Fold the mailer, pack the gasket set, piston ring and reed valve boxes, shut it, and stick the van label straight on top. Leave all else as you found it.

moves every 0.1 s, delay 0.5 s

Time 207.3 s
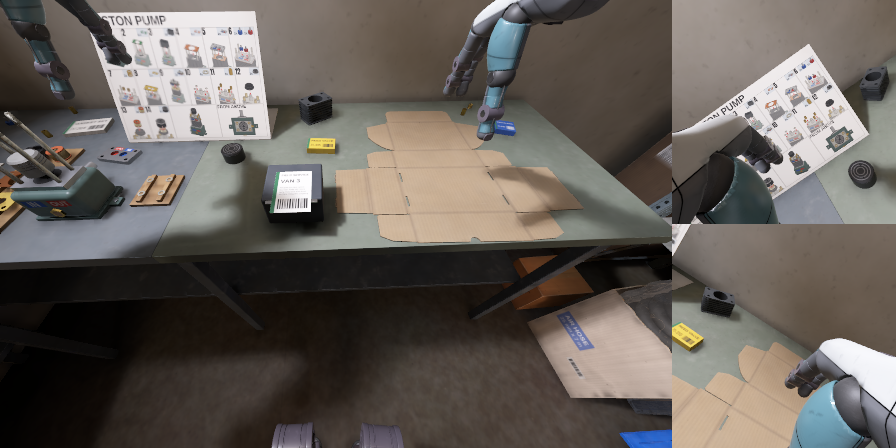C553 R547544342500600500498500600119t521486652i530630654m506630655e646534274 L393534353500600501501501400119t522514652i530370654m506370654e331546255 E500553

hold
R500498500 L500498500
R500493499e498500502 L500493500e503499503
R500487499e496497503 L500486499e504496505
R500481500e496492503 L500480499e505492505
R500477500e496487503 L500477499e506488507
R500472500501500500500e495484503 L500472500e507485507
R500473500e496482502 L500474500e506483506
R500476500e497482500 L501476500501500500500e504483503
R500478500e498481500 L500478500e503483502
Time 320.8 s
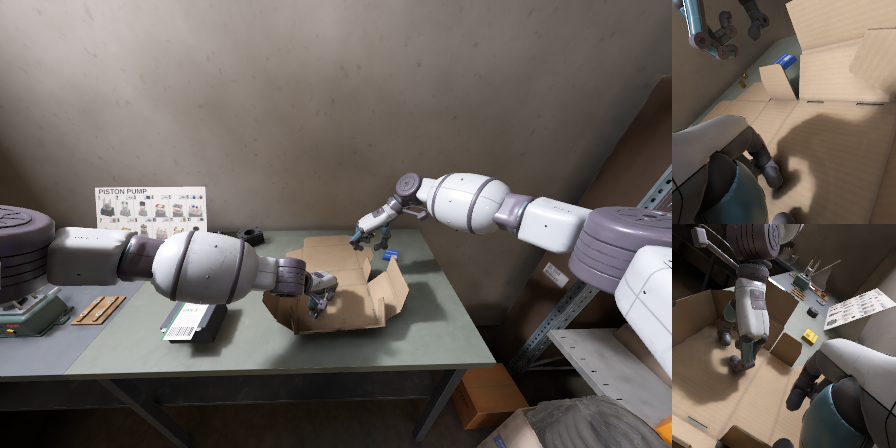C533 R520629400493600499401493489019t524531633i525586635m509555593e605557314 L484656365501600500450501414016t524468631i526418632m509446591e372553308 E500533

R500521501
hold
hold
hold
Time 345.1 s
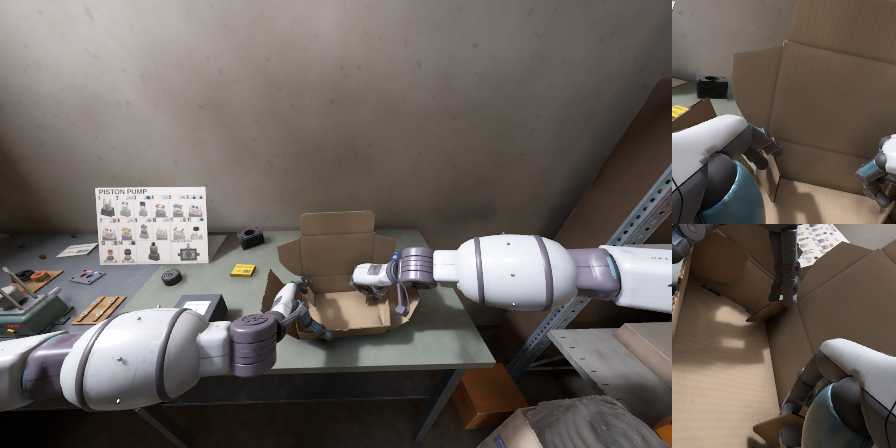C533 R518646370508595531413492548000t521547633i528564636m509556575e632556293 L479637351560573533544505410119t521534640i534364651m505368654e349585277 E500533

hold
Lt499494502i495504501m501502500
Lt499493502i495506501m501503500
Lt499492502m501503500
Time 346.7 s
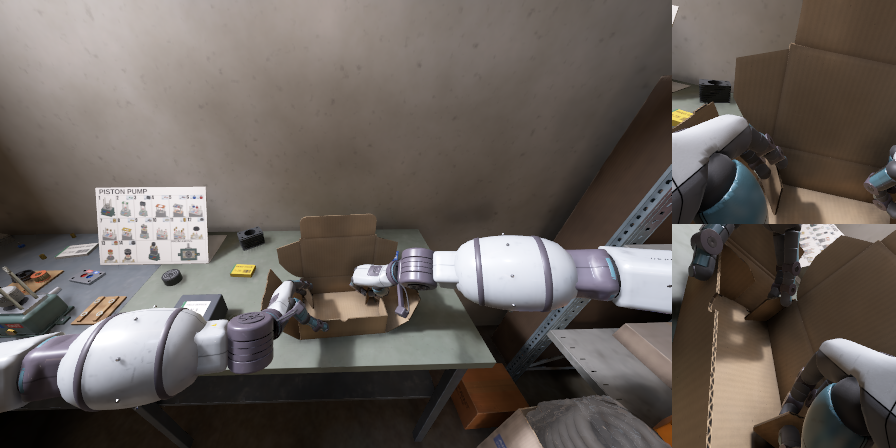C533 R518647370508595530413492548000t521546634i528564636m509556575e632556293 L477638353559573536544508411117t523517648i534380656m504380654e349586276 E500533

R503503502499497500500t502508496i501492495m500500502
R505502501500492499500t500500499i500499500m500500501 L501506503499500500500
R507501500500488499500t500499500i500501500e500476502
R508499499501486499500 Lt496490502i497509500m502507500
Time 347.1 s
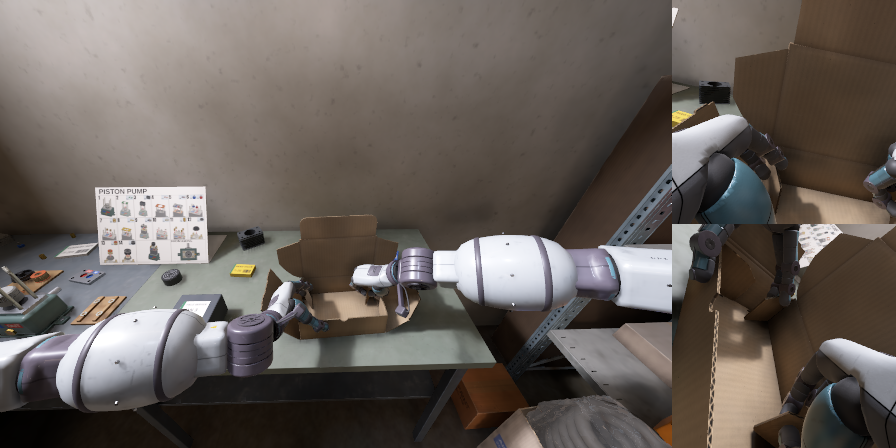C533 R518647370508595530413492548000t521546634i528564636m509556575e631556293 L477638352559573536544508411113t525515650i533382656m504381654e348585276 E500533

R508498500501485498500t500499500i500501500
R507498500500485498500i500501500e492469507 Lt496490502m502508500
R506498501500486498500t501496499i500505499m500499502e493474506 Lt497488504i498511499m502514500
R506499500500486498500t502493499i499511498m500499507e497487502 L499504502i498509499m501512500
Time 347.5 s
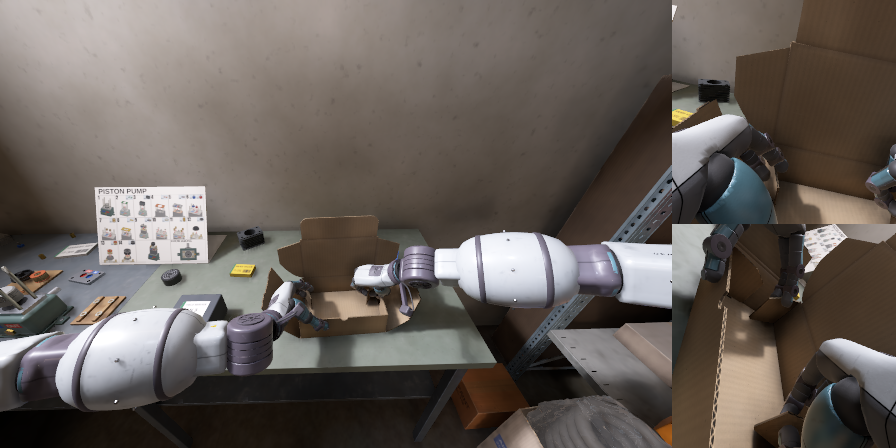C533 R519647369507595531408494540000t521545634i528565637m509557576e632551293 L477638352559573535544508411108t526513650i533386655m504383654e348585276 E500533

R506500499500486497500t502491500i498515497m499501509e502504498 Lt497492502i498506499
R506498500500486497500t502494500i499509499m499499511e508514493 Lt498495501i499500500
R507500499500486498500t501498500i499503500m500499509e508518493 Lt499499498i500485500m500489501
R507498500500485498500t501502500i500498501m500498507 Li500483500m501486501
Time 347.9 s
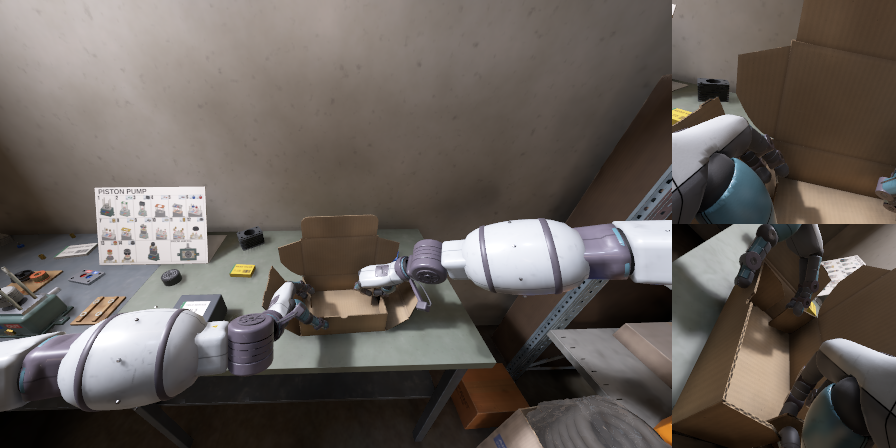C533 R522646369502594534402495520000t521544634i528568637m509556576e630540295 L477639352559573535544507411094t524507652i531395655m505390654e349585276 E500533

R505496500500488498500 Lt500503499i500482500m500482501
R502499500m500500502 Lt500508500m500486500
R500501500500498500500 Li500493500
Li500496500
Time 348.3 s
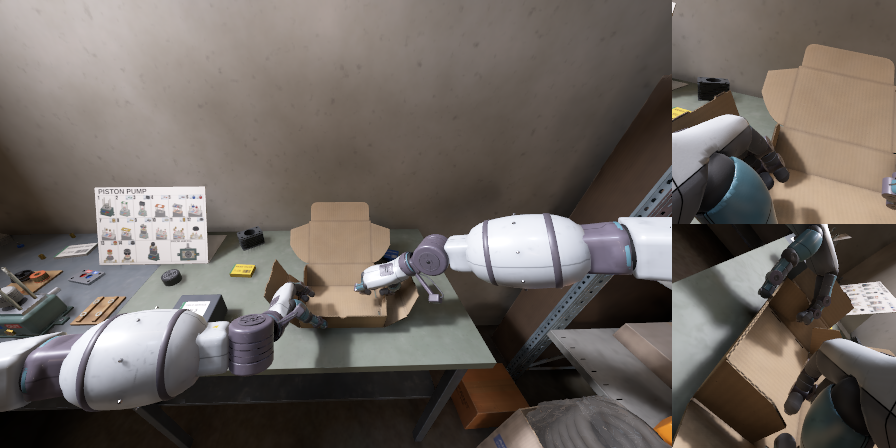C533 R524646369499594534400499501011t524536633i526580635m508555589e632543293 L477640352559573535544507411084t522501654i530397655m505397654e349585276 E500533

hold
hold
R501484500500495499500
R502468499499490498500 L500499499
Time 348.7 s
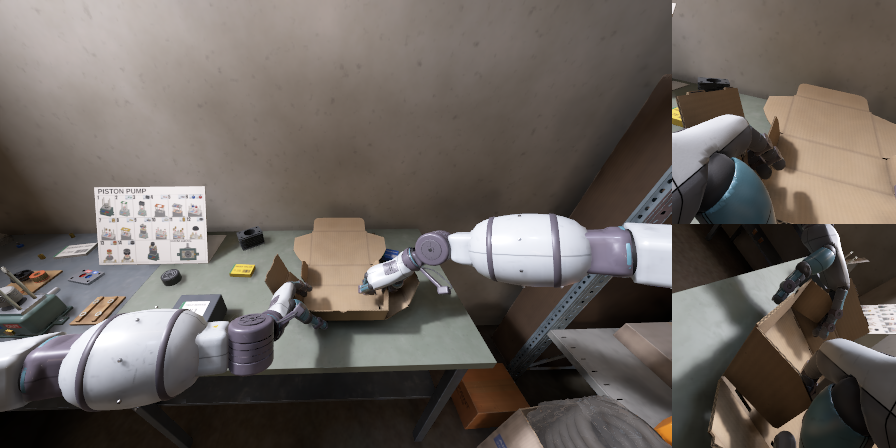C533 R525644369497594534401500490008t524538633i526578636m509554592e633546292 L477639352559573535544507411109t521507653i530379655m506377655e349585276 E500533

R501458498499492500500e505488494 L500499499
R501460494497498502500e507486492
R502458489494503506500e512488486
R504457483491504509500e517494480
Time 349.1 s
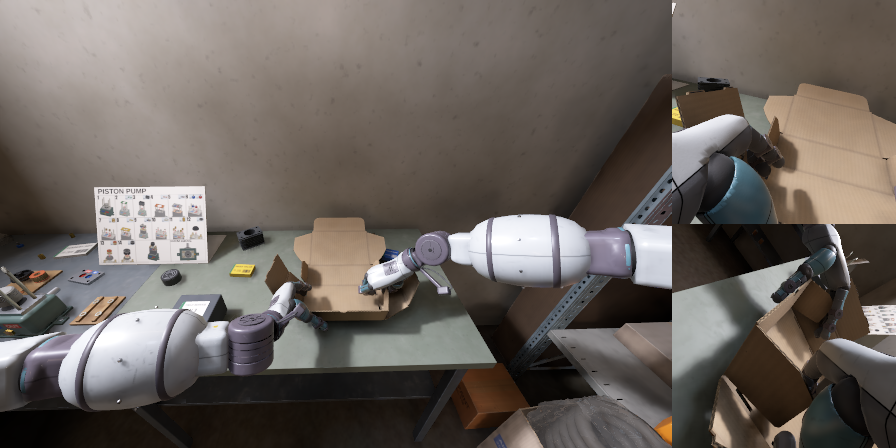C533 R525643368496594534401501488008t524538633i526578636m509554592e633546291 L477639352559573535544507411112t521508653i530376655m506376655e349585276 E500533

R506456481490505510500e519495477
R505459481490505510500e517497478
R503474488e511499486
R501488496497501503500e504499494
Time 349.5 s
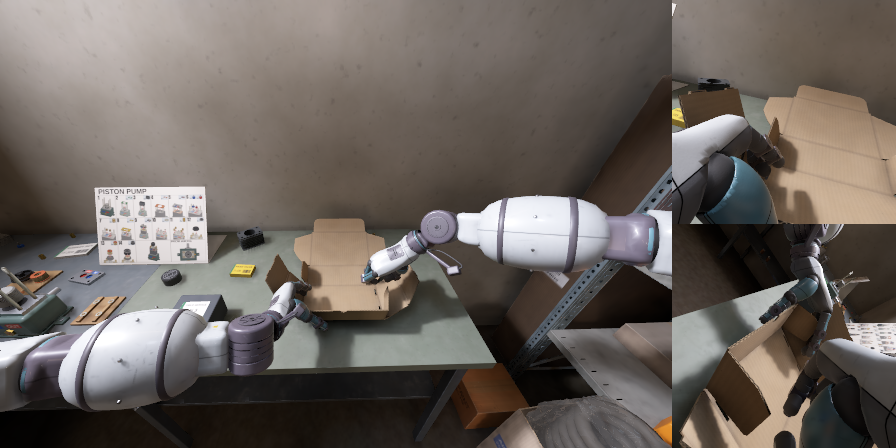C533 R526627366492595530402497482008t524538633i526578636m509554592e637542288 L477640352559573535544507411112t521508653i530376655m506376655e349585276 E500533

hold
hold
hold
hold
